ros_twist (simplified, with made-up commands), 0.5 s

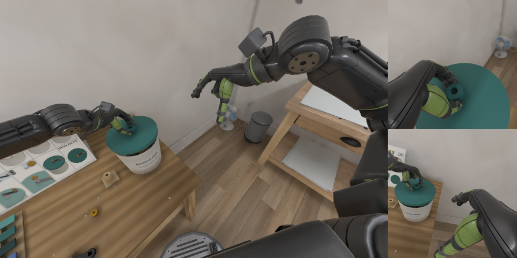R 394 -135 396, 0 39 -92, 95 28 12, 96, tips 15 -12 123, 24 105 124, 6 106 125, -10 40 66, -22 39 59. L 538 132 232, 6 -37 -93, -99 8 -9, 28, tips 15 -26 124, 24 -69 125, 6 -68 125, -10 -43 56, -22 -42 51. Base. Camera 102 -21 622, 68 -18 -71, -25 -97 0

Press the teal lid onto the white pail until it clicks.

right_twist: {linear: {x: 0.000, y: 0.000, z: 0.000}, angular: {x: 0.00, y: 0.00, z: 0.00}}
right_gripper: {position: 0.096}
right_thumb: {thumb_x: 0.000, thumb_y: 0.000, thumb_z: 0.000}
right_index: {index_x: 0.000, index_y: 0.000, index_z: 0.000}
right_middle: {middle_x: 0.000, middle_y: 0.000, middle_z: 0.000}
right_ring: {ring_x: 0.000, ring_y: 0.000, ring_z: 0.000}
right_little: {little_x: 0.000, little_y: 0.000, little_z: 0.000}
left_twist: {linear: {x: 0.000, y: 0.001, z: -0.024}, angular: {x: 0.00, y: 0.00, z: 0.00}}
left_gripper: {position: 0.013}
left_thumb: {thumb_x: 0.000, thumb_y: 0.000, thumb_z: 0.000}
left_index: {index_x: 0.000, index_y: 0.000, index_z: 0.000}
left_middle: {middle_x: 0.000, middle_y: 0.000, middle_z: 0.000}
left_ring: {ring_x: 0.000, ring_y: 0.000, ring_z: 0.000}
left_little: {little_x: 0.000, little_y: 0.000, little_z: 0.000}
cmd_vel: {linear: {x: 0.000, y: 0.000}, angular: {z: 0.000}}
